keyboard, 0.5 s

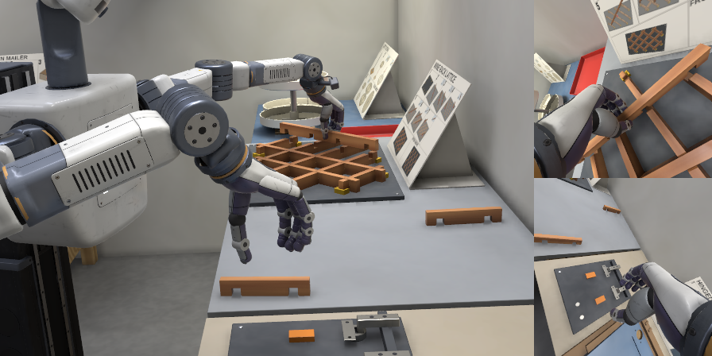R -23 374 896, 0 100 0, 80 0 60, 50, tips 15 14 125, 21 79 126, 4 79 125, -12 80 122, -27 82 109. L 151 520 2067, -16 99 -2, -78 -13 -61, 10, tips 17 -35 125, 22 -61 124, 4 -59 122, -13 -68 122, -28 -71 110. Base. Camera 598, -2 30 95, 100 6 0

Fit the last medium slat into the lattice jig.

L> f11 x10
